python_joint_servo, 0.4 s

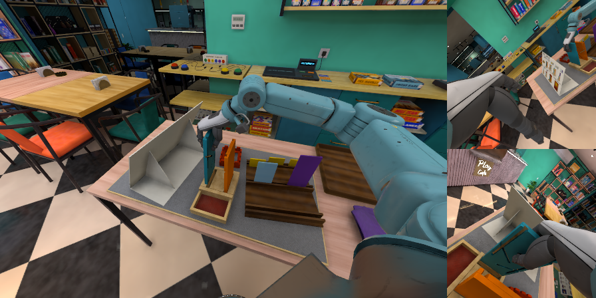R joints 86 56 -69 112 81 -62 10, 521 -177 983, 2 5 -100, 71 71 5, 7, tips 15 36 124, 21 57 125, 4 58 125. L joints 135 37 -58 20 89 -111 -46, 540 412 1304, 4 -10 -99, -70 71 -10, 96, tips 15 12 123, 21 -106 124, 4 -106 125. Torso joints 255. Base. Head -28 42. Camera 164 -39 1316, 66 -35 -67, -47 -88 0
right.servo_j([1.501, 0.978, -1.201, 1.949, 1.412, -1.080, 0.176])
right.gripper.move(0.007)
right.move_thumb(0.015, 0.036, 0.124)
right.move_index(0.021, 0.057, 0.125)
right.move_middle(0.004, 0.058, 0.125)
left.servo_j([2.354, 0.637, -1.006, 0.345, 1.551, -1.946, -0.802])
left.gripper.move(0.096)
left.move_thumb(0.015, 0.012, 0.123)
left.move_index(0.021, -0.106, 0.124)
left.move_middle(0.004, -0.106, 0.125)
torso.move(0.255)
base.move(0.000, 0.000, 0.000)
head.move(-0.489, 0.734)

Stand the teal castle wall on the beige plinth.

right.servo_j([1.480, 0.981, -1.208, 1.951, 1.396, -1.061, 0.174])
right.gripper.move(0.000)
right.move_thumb(0.016, 0.050, 0.120)
right.move_index(0.020, 0.048, 0.122)
right.move_middle(0.005, 0.054, 0.123)
left.servo_j([2.353, 0.639, -1.005, 0.348, 1.552, -1.946, -0.801])
